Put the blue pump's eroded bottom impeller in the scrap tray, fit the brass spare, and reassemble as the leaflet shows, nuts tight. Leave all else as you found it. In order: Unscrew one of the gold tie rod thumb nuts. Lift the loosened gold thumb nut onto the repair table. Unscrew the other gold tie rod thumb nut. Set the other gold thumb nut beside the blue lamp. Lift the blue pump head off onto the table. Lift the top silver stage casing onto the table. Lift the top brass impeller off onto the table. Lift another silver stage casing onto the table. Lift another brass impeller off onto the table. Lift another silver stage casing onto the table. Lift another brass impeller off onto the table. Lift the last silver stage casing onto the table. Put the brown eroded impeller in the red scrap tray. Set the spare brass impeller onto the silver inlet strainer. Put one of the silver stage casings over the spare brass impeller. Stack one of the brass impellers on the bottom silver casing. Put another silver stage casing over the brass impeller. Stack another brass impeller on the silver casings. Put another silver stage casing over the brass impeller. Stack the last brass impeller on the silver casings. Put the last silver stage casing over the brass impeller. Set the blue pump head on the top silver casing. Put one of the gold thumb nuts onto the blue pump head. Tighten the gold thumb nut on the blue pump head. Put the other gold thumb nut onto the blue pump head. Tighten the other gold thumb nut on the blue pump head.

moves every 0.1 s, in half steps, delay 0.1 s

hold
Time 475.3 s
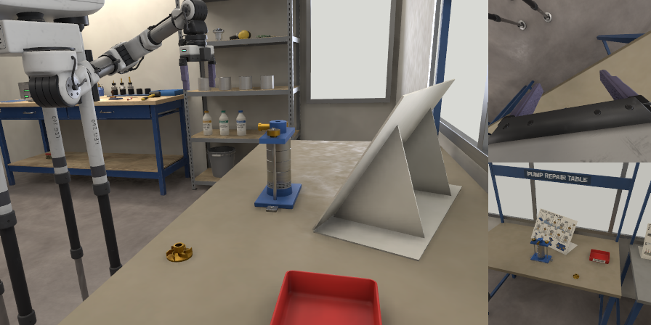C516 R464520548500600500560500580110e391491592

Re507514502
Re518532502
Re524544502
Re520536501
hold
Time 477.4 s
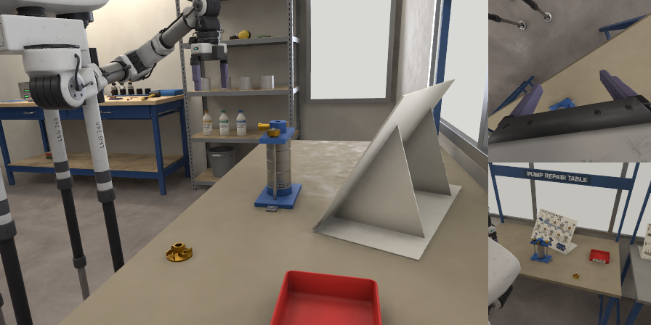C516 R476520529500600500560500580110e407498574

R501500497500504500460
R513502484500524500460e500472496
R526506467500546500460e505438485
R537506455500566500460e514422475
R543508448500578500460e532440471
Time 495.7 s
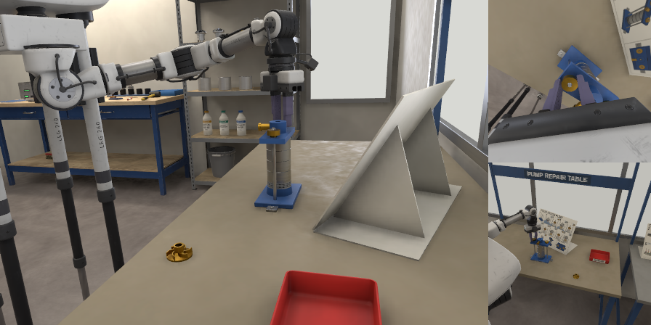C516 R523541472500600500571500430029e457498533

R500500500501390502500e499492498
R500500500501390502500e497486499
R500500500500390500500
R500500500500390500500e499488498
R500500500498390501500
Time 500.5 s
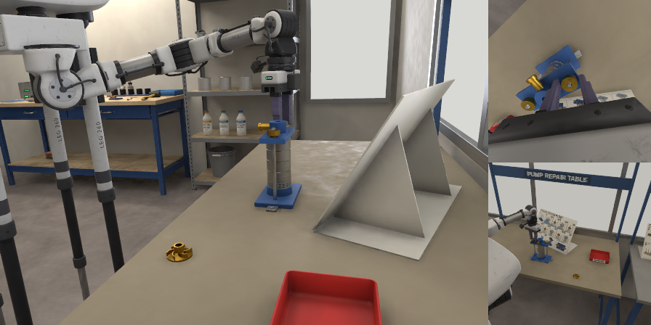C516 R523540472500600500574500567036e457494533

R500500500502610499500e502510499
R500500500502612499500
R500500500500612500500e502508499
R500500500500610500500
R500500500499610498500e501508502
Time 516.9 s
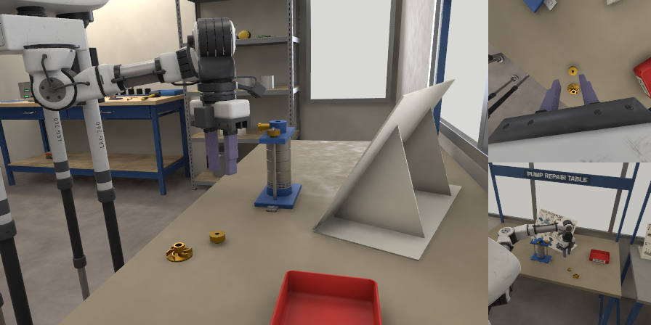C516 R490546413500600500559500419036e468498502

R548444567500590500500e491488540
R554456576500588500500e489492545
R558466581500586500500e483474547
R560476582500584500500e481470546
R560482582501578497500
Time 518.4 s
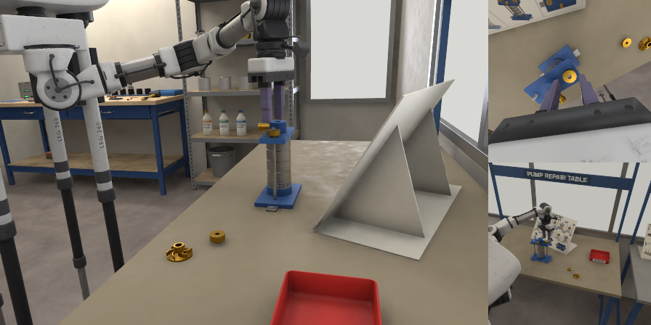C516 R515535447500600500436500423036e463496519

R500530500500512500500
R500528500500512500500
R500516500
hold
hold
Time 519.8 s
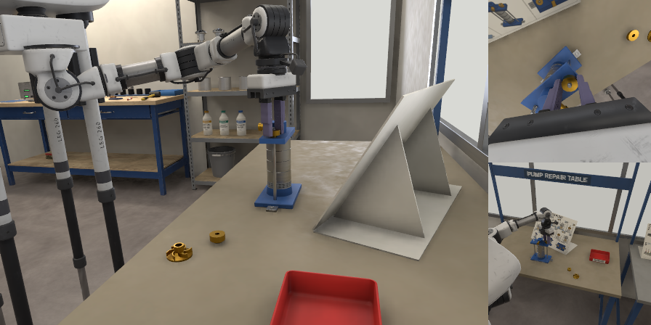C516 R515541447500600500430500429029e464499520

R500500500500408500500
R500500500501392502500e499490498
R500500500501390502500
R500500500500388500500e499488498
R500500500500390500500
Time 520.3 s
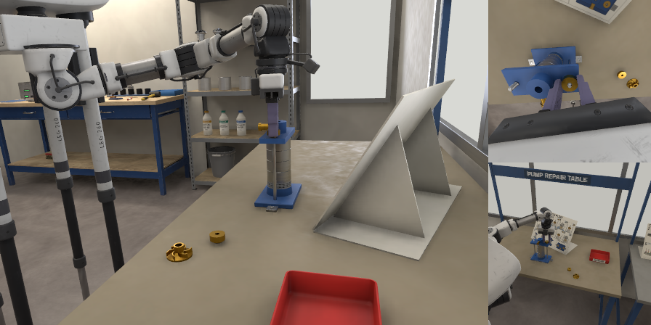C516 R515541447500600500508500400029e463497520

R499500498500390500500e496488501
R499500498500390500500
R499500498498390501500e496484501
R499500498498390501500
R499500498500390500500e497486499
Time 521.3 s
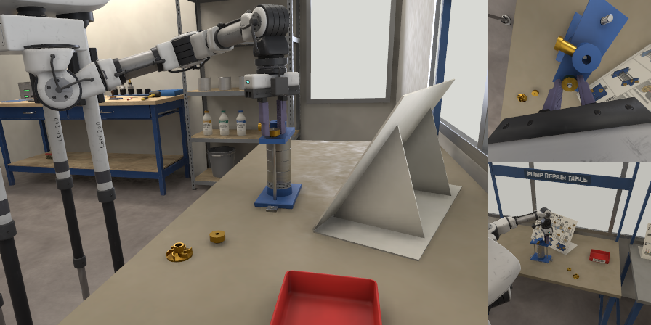C516 R515541447500600500582500557029e461489520

R501500497500390500500e495482498
R501500497500390500500
R499500498498390501500e495480498
R499500498498390501500
R499500498498390501500e494478496
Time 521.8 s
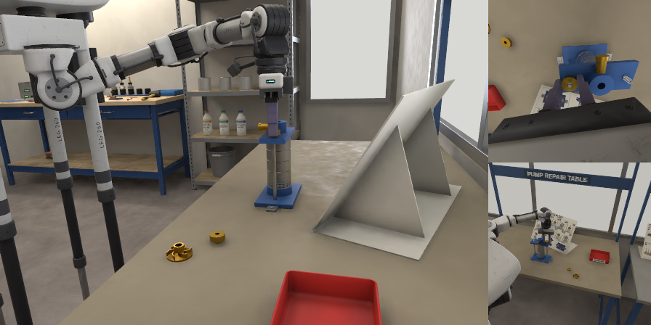C516 R515541447500600500492500600028e460484519

R501500497498390501500e499496498
R501500497498390501500
R499500498498390501500
R499500498498390501500e502502499
R499500498498396501500e503510503
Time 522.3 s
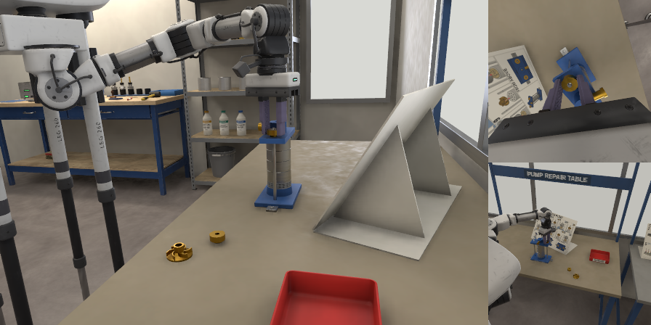C516 R515541447500600500410500543028e460483519

R499500498498436501500
R499500498500478500500
R499500498500496500500
hold
R499500498500500500510
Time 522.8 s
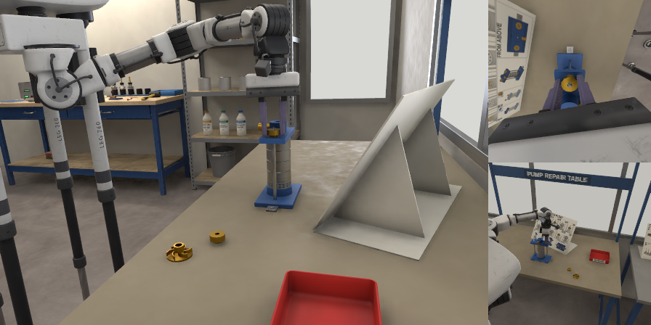C516 R515541447500600500400500505028e460483519

R499500498500502500508
hold
hold
R500500500
hold
R501500502500508500500
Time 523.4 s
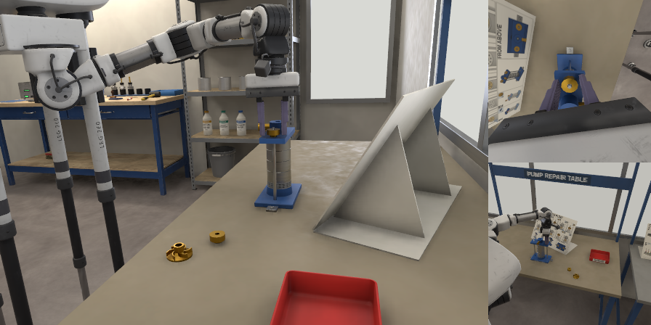C516 R515541447500600500400500506036e460483519

R500500500500546500500
R500500500500588500500
R501500502500606500500e505518502
R501500502500610500500
R500500500499610498500e503516503
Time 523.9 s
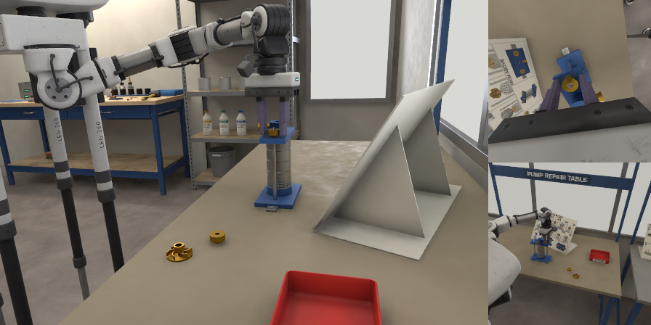C516 R515541447500600500424500565036e461488520

R500500500500610500500
R500500500500610500500e503512501
R500500500500610500500
R500500500501610497500
R500500500499610498500e503512501
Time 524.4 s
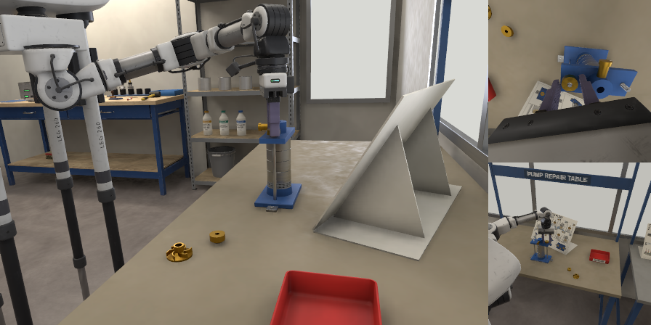C516 R515541447500600500518500598036e462493520

R500502500500610500500
R500500500502610499500e502510499
R499500498502610499500
R500500500500610500500e501512502
R500500500500610500500
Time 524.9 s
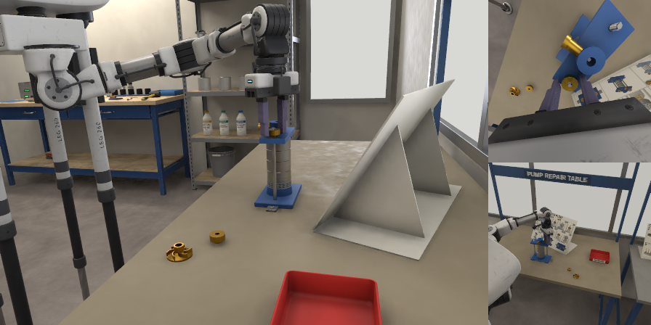C516 R515541447500600500594500534036e463496520

R501500502499610498500e504510499
R500500500499612498500
R500500500500610500500e503508497
R500500500500610500500
R500500500499610498500e502506499
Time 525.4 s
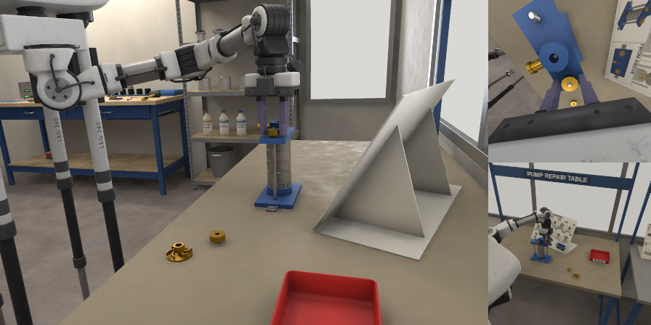C516 R515541447500600500576500435036e464499520

R500500500499610498500
R501500502500602500500e500502500
R500502500500564500500
hold
R500500500500504500500
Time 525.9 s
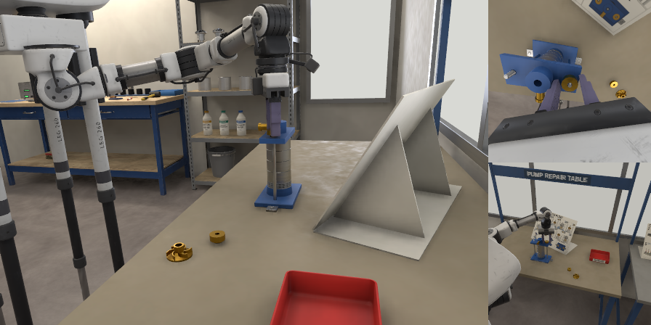C516 R515541447500600500506500400036e464500520

R500500500500500500483
R500500500
hold
hold
hold
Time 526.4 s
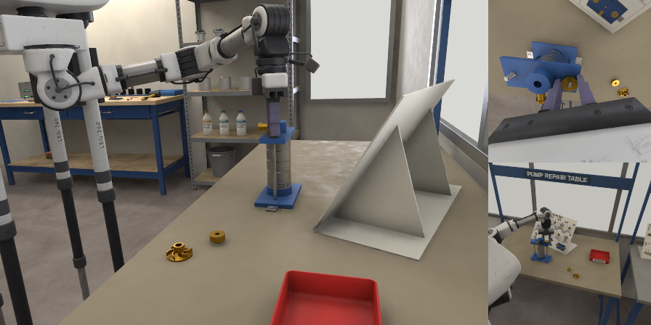C516 R515541447500600500506500400029e464500520

hold
R500500500500492500500
R500500500500454500500
R500500500500412500500e500496500
R500500500500394500500
R500500500500390500500e498488501
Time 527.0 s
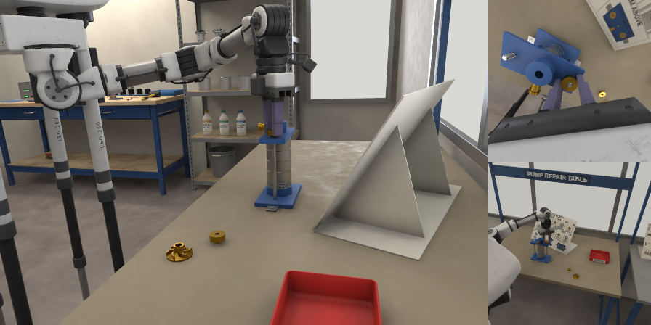C516 R515541447500600500557500418029e464499520

R500500500501390502500
R500500500501390502500e496488501
R500500500501390502500
R500500500501390502500e496488501
R500500500498390501500
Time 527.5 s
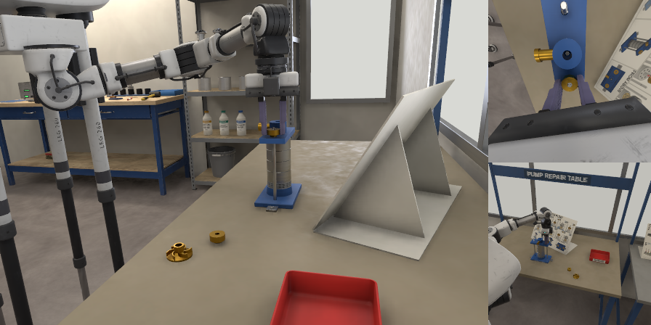C516 R515541447500600500600500508029e463496520

R500500500499390503500e496486501
R499500498499388503500
R499500498501388502500
R499498498501390502500e497488499
R500498500498390501500
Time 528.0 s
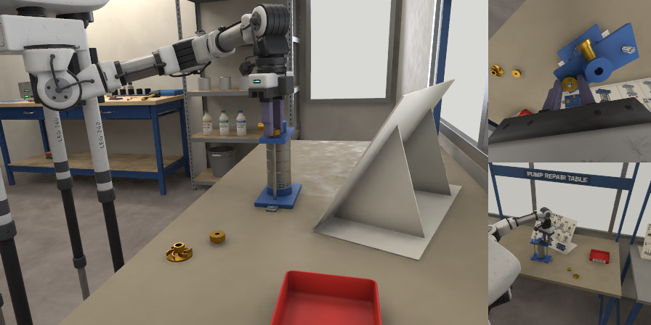C516 R515541447500600500543499590029e463493520

R500498500498390501500e497484499
R499498498498390501500
R499498498498390501500e497482497
R499498498498390501500
R499498498498390501500e495478498
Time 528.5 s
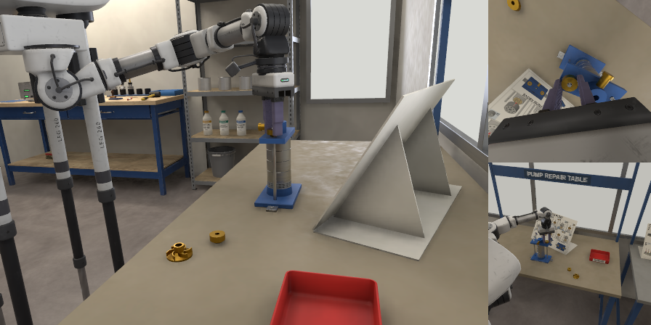C516 R515541447500600501443500582029e461489520

R499498498498390501500
R499498498498390501500
R499498498498390501500e495480498
R499498498498390501500
R499498498500396500500e494480496
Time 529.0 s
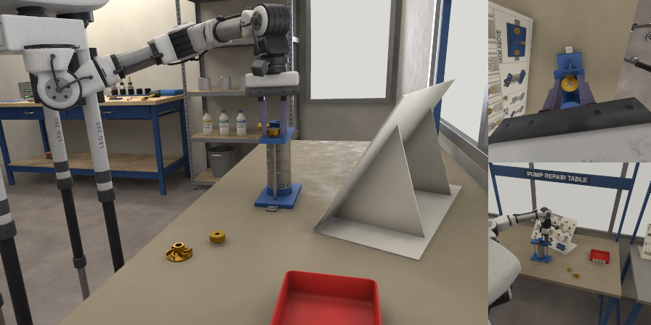C516 R515541447500600500400500493029e460483519

R499498498500436500500
R499498498500478500500
hold
hold
R499498498500500500510
R499498498500500500507
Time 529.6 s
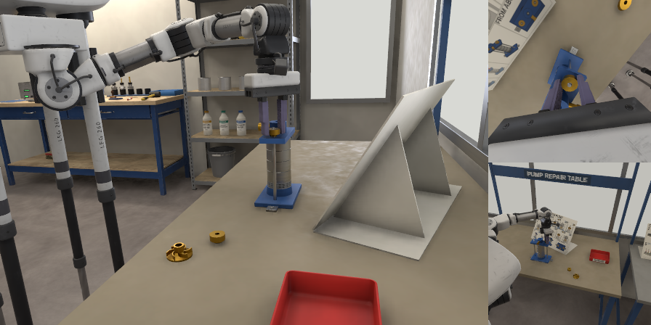C516 R515541447500600500407500464029e460482519

hold
hold
hold
hold
R501502502500508500500
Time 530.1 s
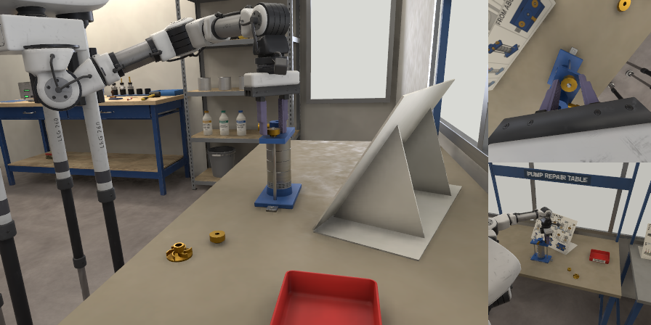C516 R515540447500600500407500464036e460482519

R501502502500548500500e501508504
R500500500500588500500
R500500500500606500500e506522504
R500500500500610500500
R500500500500610500500e503516503
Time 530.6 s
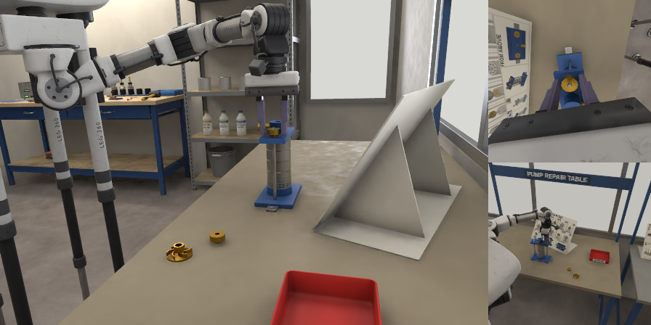C516 R515541447500600500408500538036e461486520

R500500500500610500500
R500500500500610500500e504516500
R500502500500610500500
R500500500499612498500e504514500
R500500500499612498500
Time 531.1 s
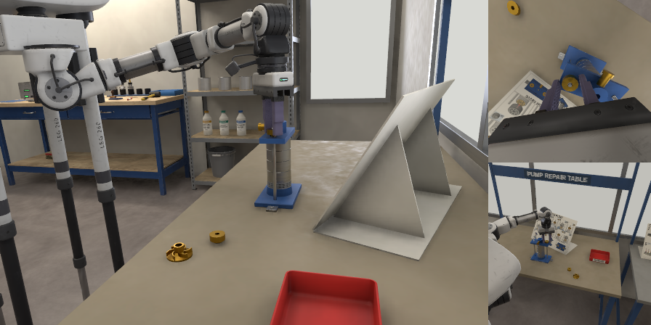C516 R515541447500600500487500599036e462491520

R501500502501610497500e503512501
R501502502502610499500
R500500500500610500500e504512499
R499500498500610500500
R500500500501610497500e501510502
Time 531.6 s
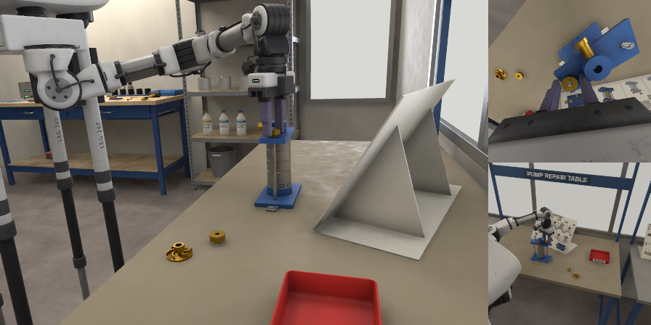C516 R515540447500600500579500561036e463495520

R500500500499610498500
R501498502500610500500e502508499
R500500500502610499500
R500502500502610499500e503508497
R500502500500610500500
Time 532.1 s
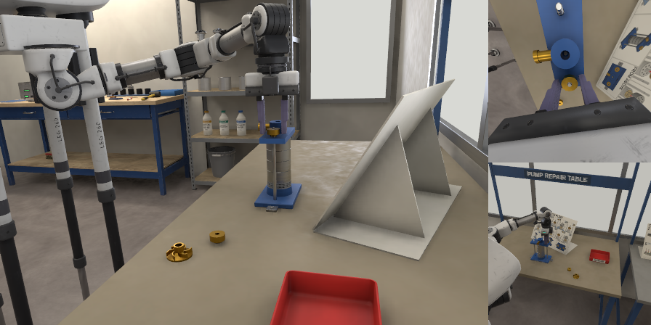C516 R515541447500600500592500462036e464498520

R500500500500610500500e499508503
R500500500499610498500
R500500500499610498500e502506499
R500500500500602500500
R500500500500564500500
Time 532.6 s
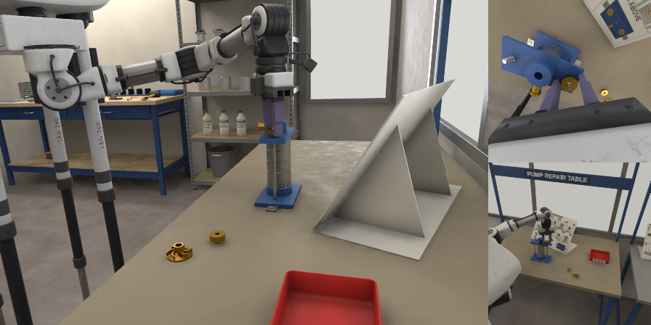C516 R515541447500600500516500401036e464500520

R500500500500524500500
hold
R500500500500500500483
R500500500500498500500
hold
